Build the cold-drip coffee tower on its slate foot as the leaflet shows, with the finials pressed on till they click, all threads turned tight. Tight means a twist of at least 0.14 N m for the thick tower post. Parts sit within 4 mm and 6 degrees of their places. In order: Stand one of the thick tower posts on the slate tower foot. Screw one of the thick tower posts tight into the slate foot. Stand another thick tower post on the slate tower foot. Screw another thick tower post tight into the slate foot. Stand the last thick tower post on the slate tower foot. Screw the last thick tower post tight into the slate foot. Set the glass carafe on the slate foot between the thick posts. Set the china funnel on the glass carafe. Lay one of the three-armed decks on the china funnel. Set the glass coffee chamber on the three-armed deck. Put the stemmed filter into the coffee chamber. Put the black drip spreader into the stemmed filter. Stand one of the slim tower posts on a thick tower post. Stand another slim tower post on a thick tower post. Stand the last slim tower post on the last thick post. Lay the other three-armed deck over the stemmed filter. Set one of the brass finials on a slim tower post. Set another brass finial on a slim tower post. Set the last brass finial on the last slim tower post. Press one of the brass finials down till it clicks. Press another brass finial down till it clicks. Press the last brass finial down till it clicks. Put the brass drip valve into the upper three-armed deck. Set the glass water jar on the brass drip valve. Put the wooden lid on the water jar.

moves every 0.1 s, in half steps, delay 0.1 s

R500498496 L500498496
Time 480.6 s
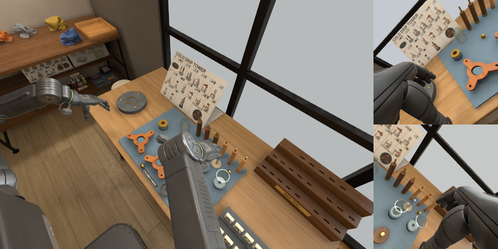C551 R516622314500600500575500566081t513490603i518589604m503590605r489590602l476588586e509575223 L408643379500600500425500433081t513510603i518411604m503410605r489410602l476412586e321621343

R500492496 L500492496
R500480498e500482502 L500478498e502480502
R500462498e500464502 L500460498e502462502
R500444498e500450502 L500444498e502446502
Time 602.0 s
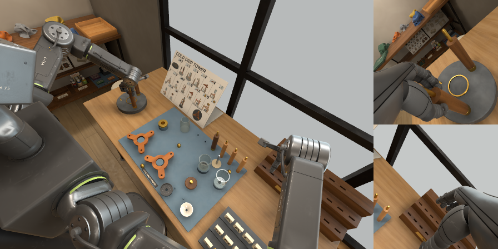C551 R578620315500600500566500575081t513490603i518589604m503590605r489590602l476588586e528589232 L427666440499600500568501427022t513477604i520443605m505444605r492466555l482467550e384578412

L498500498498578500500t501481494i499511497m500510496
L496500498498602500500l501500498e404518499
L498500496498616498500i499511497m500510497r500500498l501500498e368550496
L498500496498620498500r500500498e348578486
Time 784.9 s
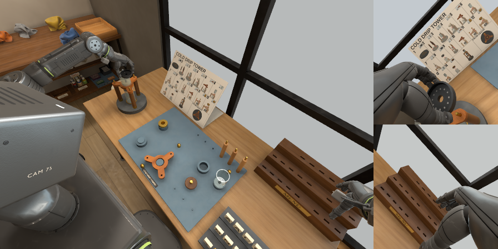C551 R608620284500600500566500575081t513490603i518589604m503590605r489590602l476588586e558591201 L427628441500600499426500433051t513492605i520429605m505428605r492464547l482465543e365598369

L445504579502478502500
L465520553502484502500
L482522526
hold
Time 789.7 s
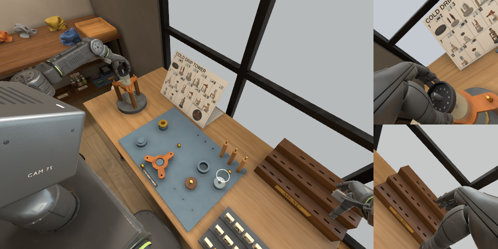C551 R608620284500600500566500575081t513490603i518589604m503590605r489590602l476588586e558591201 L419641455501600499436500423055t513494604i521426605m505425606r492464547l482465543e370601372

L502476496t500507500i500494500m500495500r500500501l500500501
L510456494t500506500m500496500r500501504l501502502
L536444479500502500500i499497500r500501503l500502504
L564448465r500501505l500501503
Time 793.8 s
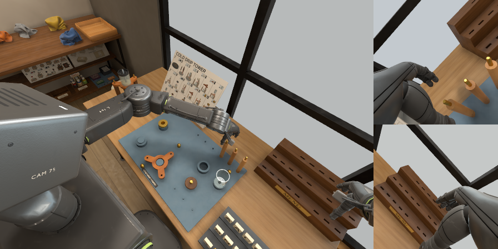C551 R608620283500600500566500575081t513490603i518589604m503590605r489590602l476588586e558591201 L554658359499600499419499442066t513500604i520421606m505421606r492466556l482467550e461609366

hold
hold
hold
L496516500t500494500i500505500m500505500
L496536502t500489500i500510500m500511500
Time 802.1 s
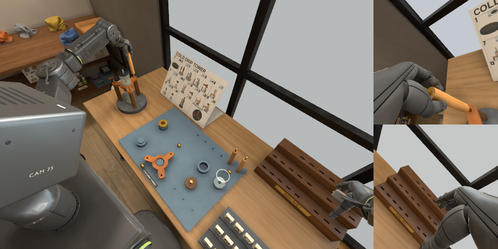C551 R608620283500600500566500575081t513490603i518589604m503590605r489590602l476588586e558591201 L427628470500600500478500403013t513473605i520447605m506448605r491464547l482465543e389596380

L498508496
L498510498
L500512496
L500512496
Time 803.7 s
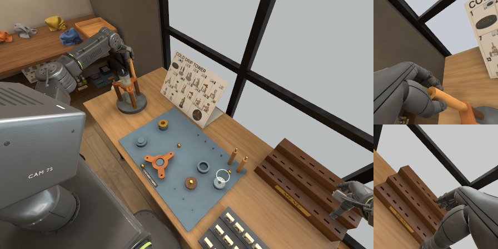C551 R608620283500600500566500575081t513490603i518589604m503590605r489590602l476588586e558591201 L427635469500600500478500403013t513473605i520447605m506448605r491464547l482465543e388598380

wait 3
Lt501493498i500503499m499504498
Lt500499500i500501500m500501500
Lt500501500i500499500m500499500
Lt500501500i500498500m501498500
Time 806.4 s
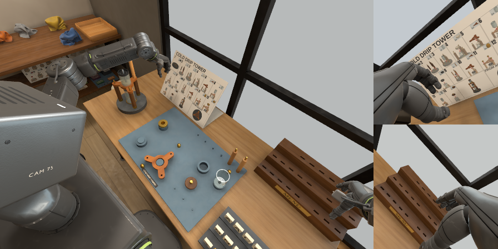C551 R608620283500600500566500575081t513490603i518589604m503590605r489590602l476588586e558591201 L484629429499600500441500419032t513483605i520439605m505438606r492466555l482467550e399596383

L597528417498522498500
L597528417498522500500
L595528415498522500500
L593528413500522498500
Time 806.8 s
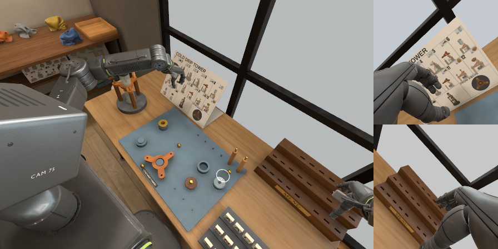C551 R608620283500600500566500575081t513490603i518589604m503590605r489590602l476588586e558591201 L499634417499600500432499426032t513483605i520439605m505438606r492466555l482467550e410597384

L591530411500522498500
L589528411500522498500e570506495
L589528411500522500500
L587528409500522500500
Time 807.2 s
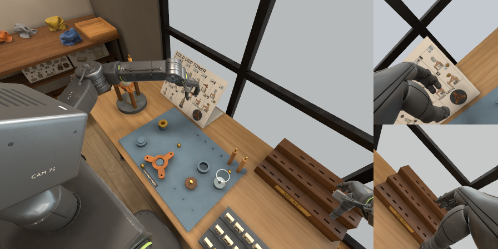C551 R608620283500600500566500575081t513490603i518589604m503590605r489590602l476588586e558591201 L518639399499600500422500437032t513483605i520439605m505438606r492466555l482467550e422599383

L585530407500522500500
L583530405500522498500
L583528405500522498500e580512477
L583528405498522498500
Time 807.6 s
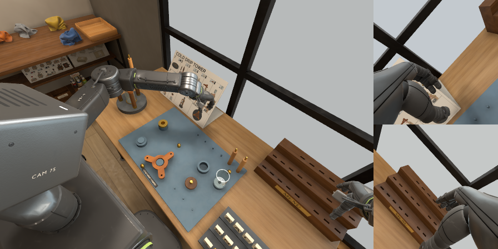C551 R608620283500600500566500575081t513490603i518589604m503590605r489590602l476588586e558591201 L531644385499600500415499447032t513483605i520439605m505438606r492466555l482467550e436601380

L581528405498522498500
L581530403500522498500
L581530403500522498500
L581532403500522498500e583520447
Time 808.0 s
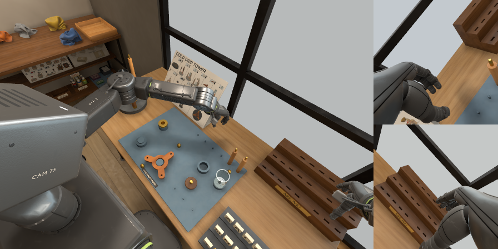C551 R608620283500600500566500575081t513490603i518589604m503590605r489590602l476588586e558591201 L546650368499600500409499459032t513483605i520439605m505438606r492466555l482467550e450604373

L579532405500522498500e583516441
L573534411500520498500
L559532427500516498500
L543528447500512498500
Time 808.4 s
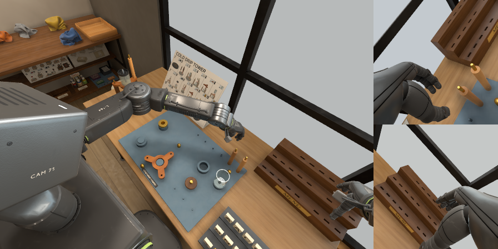C551 R608620283500600500566500575081t513490603i518589604m503590605r489590602l476588586e558591201 L561656351499600500404499471032t513483605i520439605m505438606r492466555l482467550e463607363

L522518472
L508508488
hold
hold
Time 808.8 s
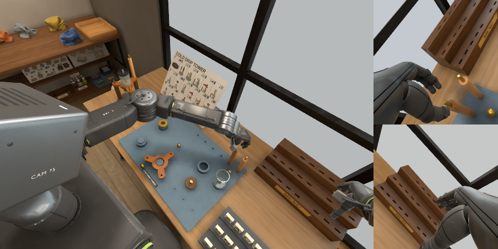C551 R608620283500600500566500575081t513490603i518589604m503590605r489590602l476588586e558591201 L563658349500600500404500473032t513483605i520439605m505438606r492466555l482467550e467609360

L496498500
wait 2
L494498502
hold
L494498502
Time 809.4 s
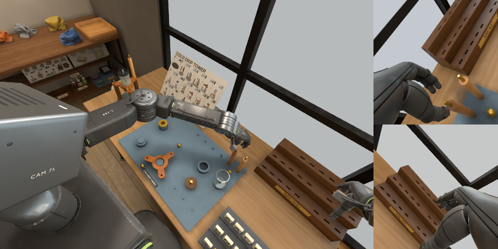C551 R608620283500600500566500575081t513490603i518589604m503590605r489590602l476588586e558591201 L563658349500600500404500473032t513483605i520439605m505438606r492466555l482467550e466609360

hold
hold
hold
L494516500
L494536500
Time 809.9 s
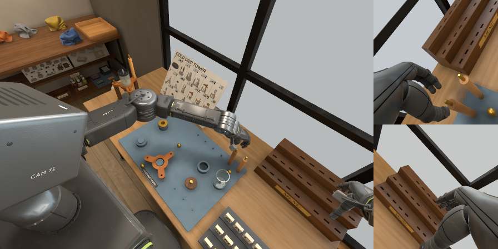C551 R608620283500600500566500575081t513490603i518589604m503590605r489590602l476588586e558591201 L563659349500600500404500473032t513483605i520439605m505438606r492466555l482467550e466609361

L494558500502500500500
L494568498
L494566500
L496556500500500500500
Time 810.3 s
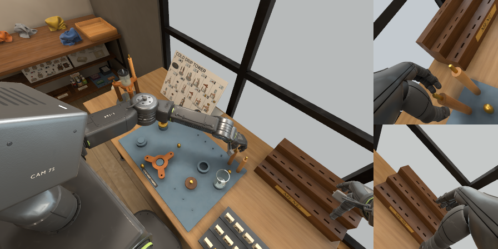C551 R608620283500600500566500575081t513490603i518589604m503590605r489590602l476588586e558591201 L562671349499600500404500473032t513483605i520439605m505438606r492466555l482467550e466615359

L496534500
hold
L496502498
hold
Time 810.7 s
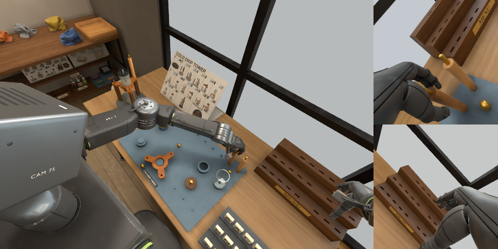C551 R608620283500600500566500575081t513490603i518589604m503590605r489590602l476588586e558591201 L562674349499600500404499473032t513483605i520439605m505438606r492466555l482467550e466618358

hold
Lt500496500i500502501m500503500
Lt500494500i500504501m500506500
Lt500494500i500505500
Lt500494500i500507500m500506500
Lt500495500i500507500m500506500
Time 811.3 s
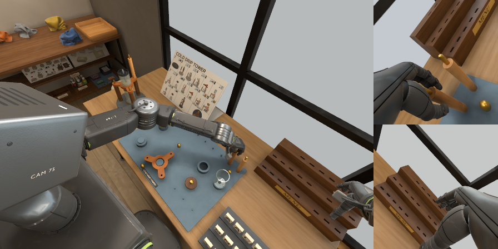C551 R608620283500600500566500575081t513490603i518589604m503590605r489590602l476588586e558591201 L562674349499600500404499473020t513477605i520444606m505444606r492466555l482467550e466618358

Lt500495500i500506500m500506500
Li500507500m500506500
Lt500495499i500504499m500502499
Lt500490497i499505498m500503498r500500499l500500499
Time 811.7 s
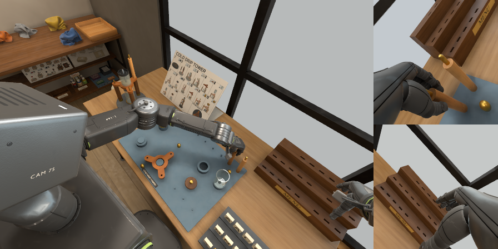C551 R608620283500600500566500575081t513490603i518589604m503590605r489590602l476588586e558591201 L562674349499600500404499473014t513476606i520449607m505449606r492466555l482467550e466618358

Lt501484495i499506497m500505497r500500497l501500498
Lt502484494i498507497m500506497
Lt502484495i498509497m500508497l501500498
L498496500r500500498l501500498e504490498
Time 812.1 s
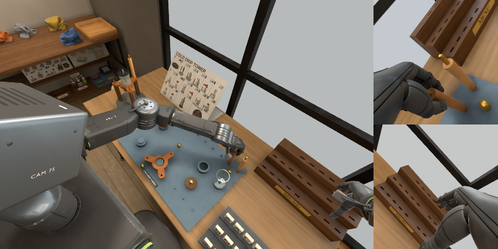C551 R608620283500600500566500575081t513490603i518589604m503590605r489590602l476588586e558591201 L562674349499600500404499473013t513473605i520448606m505448606r492466553l482467548e466618358

L498478500r500500498
L494456502
L480430510500498500500r500500498l500500498
L462416525
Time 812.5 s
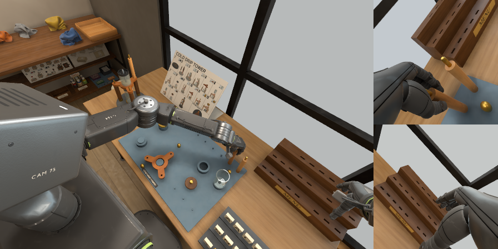C551 R608620283500600500566500575081t513490603i518589604m503590605r489590602l476588586e558591201 L562670350499600500404500473013t513474605i520449606m505449606r492466551l483467546e465614360

L437416543500494500500
L417424555500494500500r500499498l500499498
L403436563500492500500e415464565
L397444569500492502500e405464561
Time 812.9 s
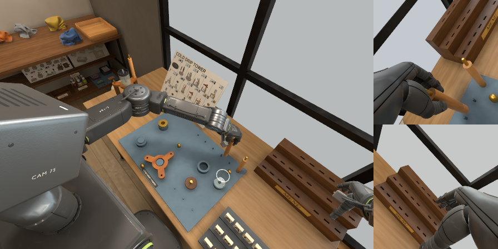C551 R608620283500600500566500575081t513490603i518589604m503590605r489590602l476588586e558591201 L551656357500600501405500470013t513474605i520449606m505449606r492466549l482467544e453607371

L395452571498490502500
L393456572498490502500r500499499l500499500
L391460572498490502500
L391464574500492502500
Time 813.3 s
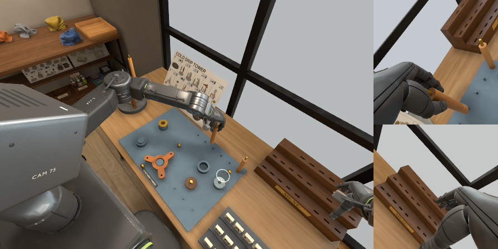C551 R608620283500600500566500575081t513490603i518589604m503590605r489590602l476588586e558592201 L531647371500600500407500464013t513474605i520449606m505449606r492465548l482465543e435603380

L389466574500492502500e392484528
L391466574500492502500e390482518
L391466574500490500500e392484512
Re500494502 L391468576500490500500e394486503
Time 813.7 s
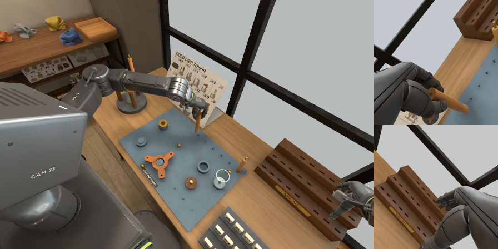C551 R608620283500600500566500575081t513490603i518589604m503590605r489590602l476588586e558591201 L513642383500600501409500459013t513474605i520449606m505449606r492465548l482465543e416600384

L389468576498490502500e396488497
L389468576498492502500e400488491
L389466574500492502500
L391466574500492500500
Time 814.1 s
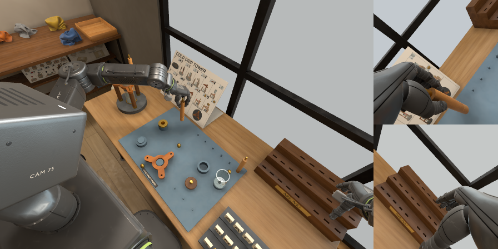C551 R608620283500600500566500575081t513490603i518589604m503590605r489590602l476588586e558591201 L494636396500600500411500454013t513474605i520449606m505449606r492465548l482465543e398598383

L391466574500490500500
L391466574500490500500
L391466574500490502500
L393466572500492502500
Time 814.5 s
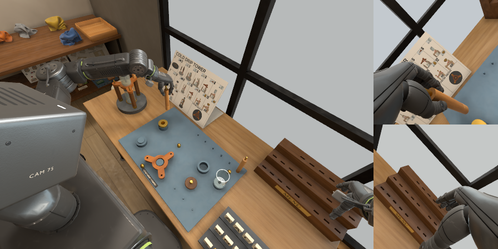C551 R608620283500600500566500575081t513490603i518589604m503590605r489590602l476588586e558591201 L475630409500600500414500449013t513474605i520449606m505449606r492465548l482465543e383598379

L393466572500490502500
L393468572500490500500
L393468572500490500500
L391472572500492500500
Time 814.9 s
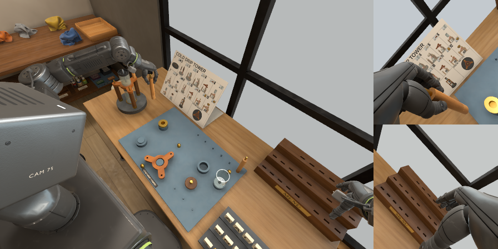C551 R608620283500600500566500575081t513490603i518589604m503590605r489590602l476588586e558591201 L459625420500600500416500445013t513474605i520449606m505449606r492465548l482465543e374598374

L391474572502492502500
L391480572502490502500
L393488572502490502500
L399502567500492500500
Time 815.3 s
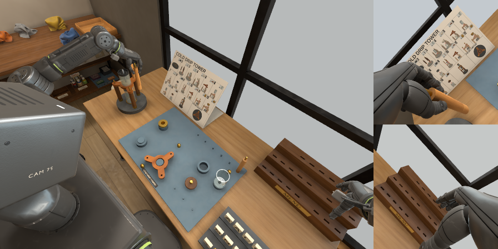C551 R608620283500600500566500575081t513490603i518589604m503590605r489590602l476588586e558591201 L440621433500600500419500441013t513474605i520449606m505449606r492465548l482465543e369598371

L421518551500494500500
L448528533t503484495r499499499l500500499
L474524514502496502500
L490512504
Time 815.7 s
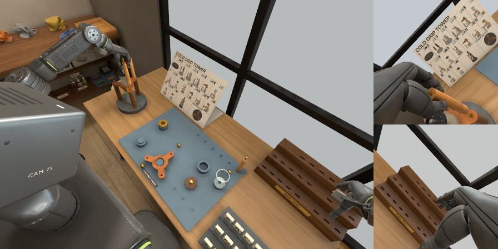C551 R608619284500600500566500575081t513490603i518589604m503590605r489590602l476588586e558591201 L428625442500600499421500438013t513474605i520449606m505449606r491464547l482465543e367599370

hold
hold
hold
hold
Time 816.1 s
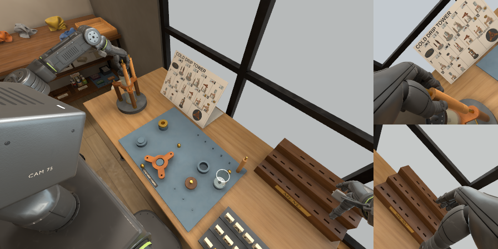C551 R608620284500600500566500575081t513490603i518589604m503590605r489590602l476588586e558591201 L427626442499600500422499437013t514474605i520449606m505449605r491464547l482465542e367599370

hold
hold
L502498496
hold
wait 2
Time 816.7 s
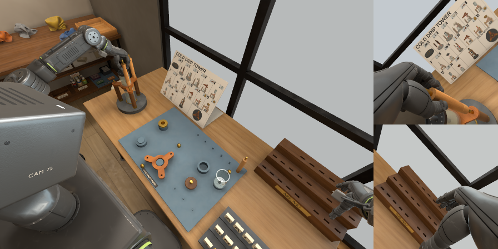C551 R608620284500600500566500575081t513490603i518589604m503590605r489590602l476588586e558591201 L427626442499600500422500437013t514474605i520449606m505449605r491464547l482465542e367599370

hold
L498502494
L498506492t501484495i499508498
L498510490
L498510490
L498508492
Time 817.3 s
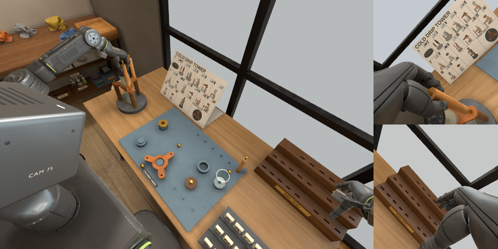C551 R608620284500600500566500575081t513490603i518589604m503590605r489590602l476588586e558591201 L427627441499600500422499437012t514474605i521449606m505449606r491464547l482465542e366599369

L498506496
L500506498
L500510498
L500512498
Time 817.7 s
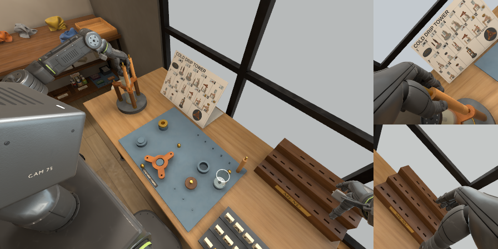C551 R608620284500600500566500575081t513490603i518589604m503590605r489590602l476588586e558591201 L427628441499600500422500437012t514474605i521449606m505449606r491464547l482465542e366599369

L498512498
L498512496
L498512496
L498512496
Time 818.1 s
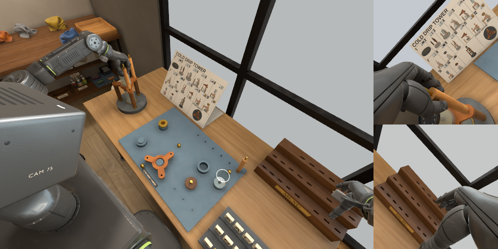C551 R608620284500600500566500575081t513490603i518589604m503590605r489590602l476588586e558591201 L427631441499600500422500437012t514474605i521449606m505449606r491464547l482465542e365600368

L498512496
L498514496
L498514496
L498512498
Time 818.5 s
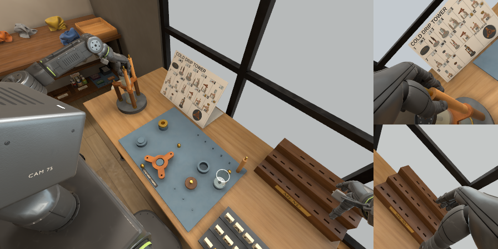C551 R608620284500600500566500575081t513490603i518589604m503590605r489590602l476588586e558591201 L427633440499600500422500437012t514474605i521449606m505449606r491464547l482465542e364600368

L498510498
L498506498
hold
L498498498
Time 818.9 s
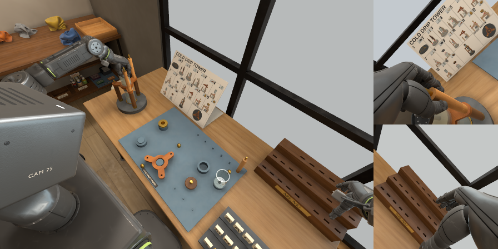C551 R608620283500600500566500575081t513490603i518589604m503590605r489590602l476588586e558590201 L427635440499600500422500437012t514474605i521449606m505449605r491464547l482465542e364600368

Lt500485495
hold
hold
hold
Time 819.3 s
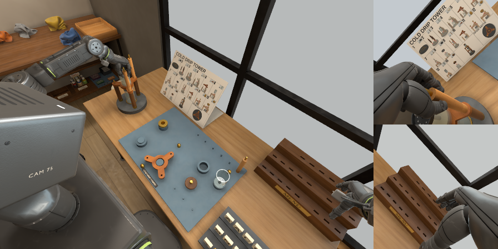C551 R608620284500600500566500575081t513490603i518589604m503590605r489590602l476588586e558591201 L427635440499600500422500437012t513474605i521449606m505449606r491464547l482465542e364600368

hold
Lt500492498i499504499m500503499
L500498498500502500500t501500500i500501500m500501500
Lt500501500i500499500m500499500
L500500498500500500500t500501500i500498500m500498500
L498498498t500501500i500497500m500497500
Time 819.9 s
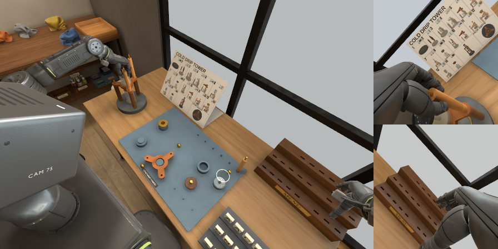C551 R608620284500600500566500575081t513490603i518589604m503590605r489590602l476588586e558591201 L427635440499600500422500438016t514476605i521447606m505448606r491464547l482465542e364600368

L498494498t500502500i500497500m500497500
L498476498t499507499i499491499m500493499r500501503l500501502
L500456498m500492499l500501504
L502436496r500502506
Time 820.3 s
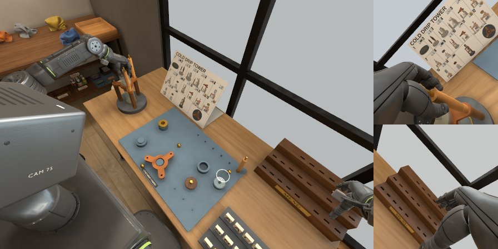C551 R608620284500600500566500575081t513490603i518589604m503590605r489590602l476588586e558591201 L427632440499600500422500438028t513481604i520440606m505441605r491465549l481466544e365600368

L510428490i500498500m500497500r500500503l501501505
L536434473500504500500r500500503
L563450453500506500500r500500502l501501503
L587472435500508500500
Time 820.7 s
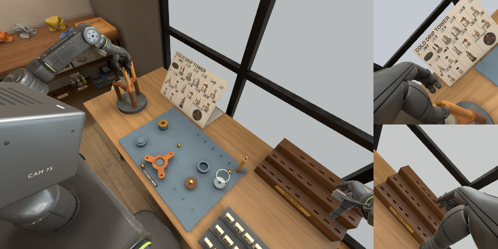C551 R608619284500600500566500575081t513490603i518589604m503590605r489590602l476588586e558591201 L432621437499600500421500439033t513483604i520438606m505438605r491465553l482467549e367598370

L601492427500510500500r500500501l500500501
L607506422500512500500r500500501
L609516420498512500500
L607522420498510498500e536498519
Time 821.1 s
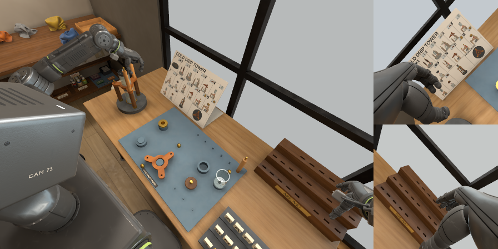C551 R608620283500600500566500575081t513490603i518589604m503590605r489590602l476588586e558591201 L451621424499600501417499444033t513483604i520438606m505438605r491465555l482467550e372599373

L607526420498510498500r500501501
L605528423500510498500
L607530422500510498500
L605532423500510498500
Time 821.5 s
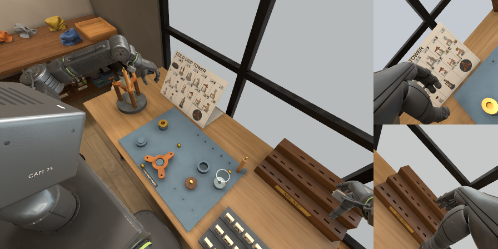C551 R608620283500600500566500575081t513490603i518589604m503590605r489590602l476588586e558590201 L470625411499600500414499449033t513483604i520438606m505438605r491466556l482467550e380599377

L605532423500510498500
L605530423500512500500
L605530423500512500500e590506525
L605530421498510500500e594506521
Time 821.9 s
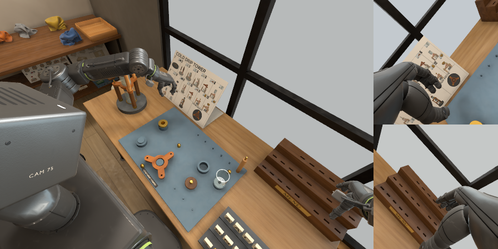C551 R608620283500600500566500575081t513490603i518589604m503590605r489590602l476588586e558590201 L489631398499600500411499455033t513483604i520438606m505438605r491466556l482467550e394601382

L605530423500510498500e598504515
L605530423500510498500
L605530423500510498500
L605532423500510498500
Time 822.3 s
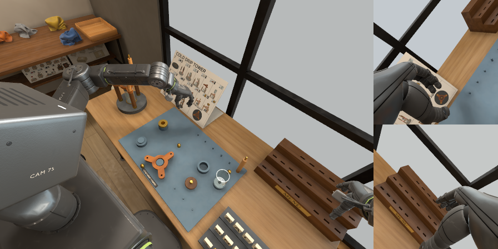C551 R608620283500600500566500575081t513490603i518589604m503590605r489590602l476588586e558591201 L508637384499600500408499460033t513483604i520438606m505438605r491466556l482467550e412602384

L605532423500510498500
L605530425500510498500e610510482
L605530425500510498500
L603530425500510498500
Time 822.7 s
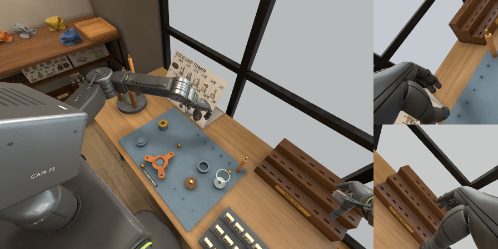C551 R608620283500600500566500575081t513490603i518589604m503590605r489590602l476588586e558591201 L527642371499600500406499466033t513483604i520438606m505438605r491466556l482467550e431604381

L603530423500510498500
L603530425500510498500
L603532425500510498500
L605532425502510498500e605516431
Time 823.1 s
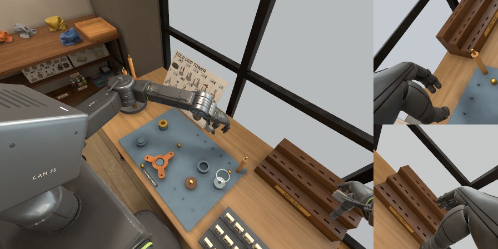C551 R608620283500600500566500575081t513490603i518589604m503590605r489590602l476588586e558591201 L545648357499600499404499472033t513483604i520438606m505438605r491466556l482467550e450607373

L603534425502510498500e601512423
L601536427500510498500e599514413
L595536431500510498500e591516407
L579534443500508498500
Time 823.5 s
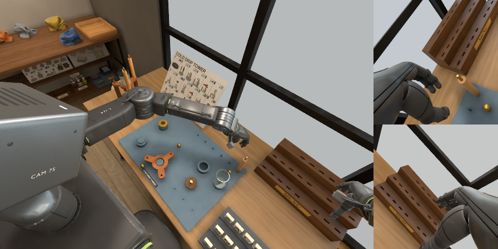C551 R608620283500600500566500575081t513490603i518589604m503590605r489590602l476588586e558591201 L566655343498600499402498478033t513483604i520438606m505438605r491466556l482467550e468609359

L557530459
L530520478502502496500
hold
hold
